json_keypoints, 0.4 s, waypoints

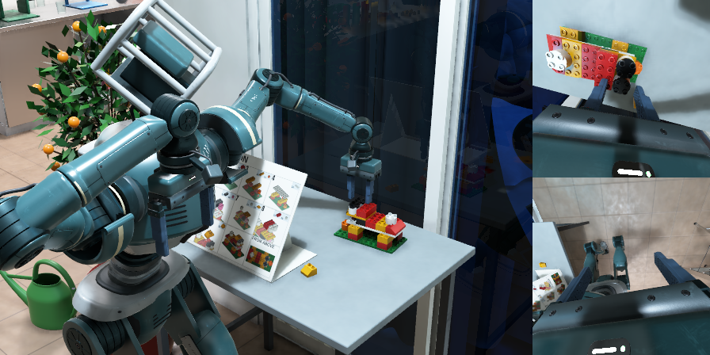R 279 -198 436, 0 0 -100, 1 -100 0, 110. L 183 679 116, 0 1 -100, -100 7 0, 47. Base. Camera 963 -962 988, -51 76 -41, 83 55 -3
{"right": {"points": [278.8, -198.3, 556.3, 278.6, -132.9, 436.5, 279.7, -262.9, 436.1]}, "left": {"points": [182.5, 678.7, 235.6, 149.5, 681.8, 115.5, 216.7, 677.0, 115.8]}, "base": [0.0, 0.0, 0.000]}

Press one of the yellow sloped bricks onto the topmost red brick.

{"right": {"points": [278.8, -198.3, 556.2, 278.6, -132.9, 436.4, 279.7, -262.9, 436.0]}, "left": {"points": [175.9, 688.0, 249.0, 143.4, 684.4, 128.7, 210.4, 691.6, 129.2]}, "base": [-0.2, -0.1, 0.000]}
